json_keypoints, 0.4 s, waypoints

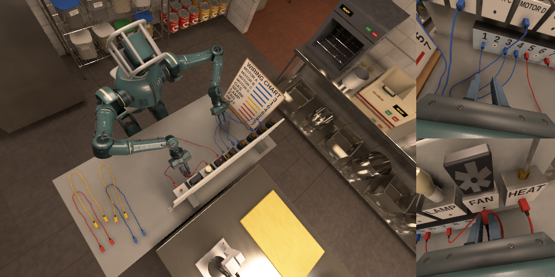R 601 -162 179, 73 -9 -68, -13 -99 0, 13. L 513 267 128, 73 -10 -68, -13 -99 0, 24. Base. Camera 721 -419 1267, -15 41 -90, 71 68 19
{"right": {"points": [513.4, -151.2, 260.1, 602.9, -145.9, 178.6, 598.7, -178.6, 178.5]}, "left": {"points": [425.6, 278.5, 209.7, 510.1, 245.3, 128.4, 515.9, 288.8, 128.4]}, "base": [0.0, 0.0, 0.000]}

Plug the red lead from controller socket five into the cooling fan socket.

{"right": {"points": [532.5, -154.4, 259.9, 621.3, -155.6, 178.5, 618.8, -175.4, 178.5]}, "base": [-0.3, 0.0, 0.000]}
